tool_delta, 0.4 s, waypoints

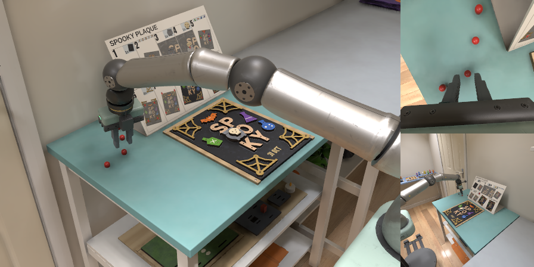R -224 690 982, -9 98 15, 86 0 51, 27. Base. Camera 1537, -1 56 83, 100 1 0

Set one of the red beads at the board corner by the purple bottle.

R496501532500500500500
